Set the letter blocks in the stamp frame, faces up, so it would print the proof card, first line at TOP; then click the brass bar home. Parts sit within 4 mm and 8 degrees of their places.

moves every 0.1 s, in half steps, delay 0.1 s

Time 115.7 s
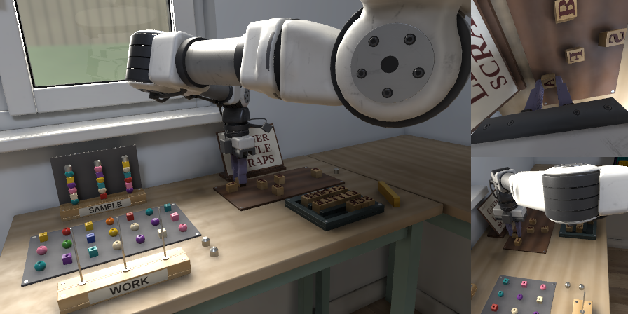C516 R499582471500600500544500410025e470500388

R523456477
R544470455
R562482439
R570484434
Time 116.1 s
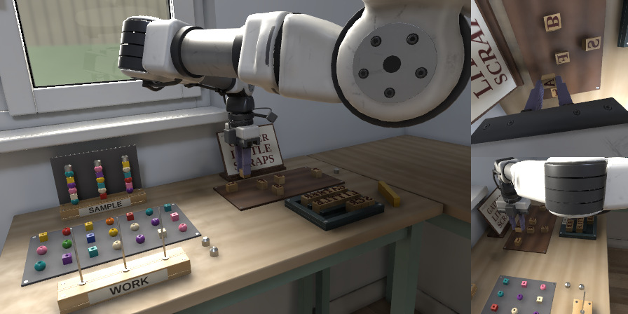C516 R506574465500600500544500410025e468494384

R573490430
R573494430
R573498430
R573500430
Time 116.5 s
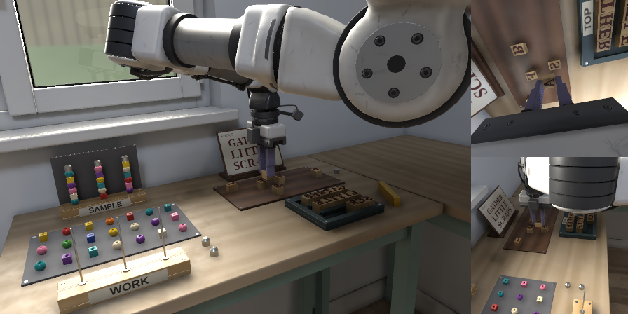C516 R521572450500600500544500410025e466490381

R573500430
R573500428
R573502428
R573502430
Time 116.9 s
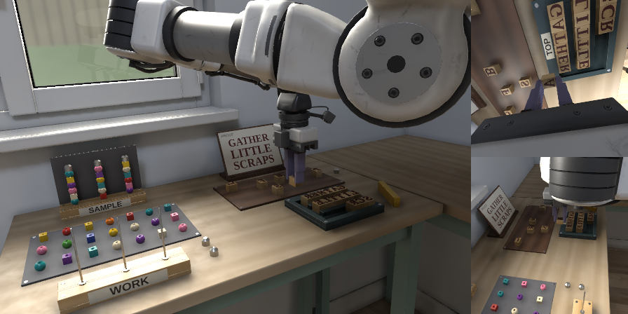C516 R536572435500600500544500410025e467488382

R572506432500502500500
R570510434e521508529
R557512444500500500500
R541512459
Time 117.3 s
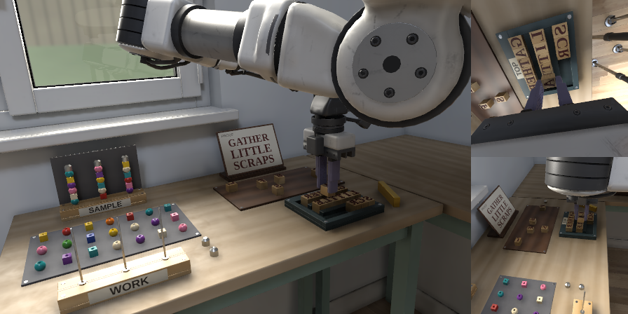C516 R551574421500600500544500410025e472489388

R523518478
R509522493
R500516500
hold
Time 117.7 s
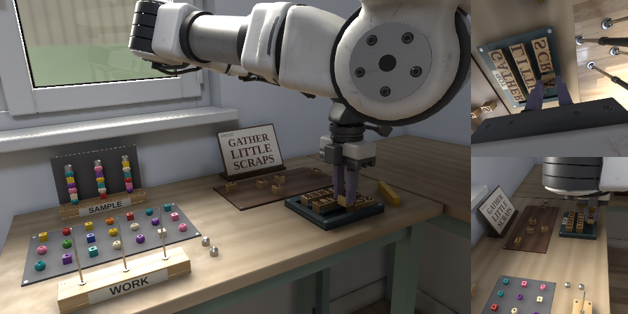C516 R555578417500600500544500410025e473491390

hold
R500500500
hold
R500504500
R502510500
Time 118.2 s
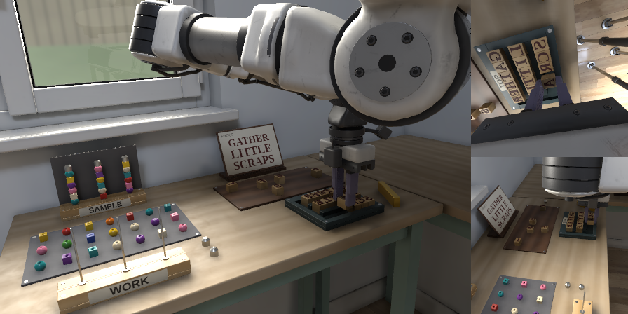C516 R555578417500600500544500410025e473491390

R502512502500502500500
R504512502
R504512502
R504512500
